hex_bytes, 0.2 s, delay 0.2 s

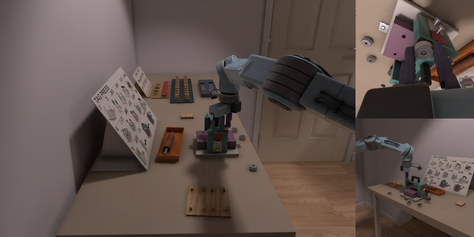R 164 408 849, -1 100 -1, -77 -1 -64, 24. Base. Camera 529, -1 41 91, 100 3 0

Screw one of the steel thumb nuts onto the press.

800800800800800800867800800800
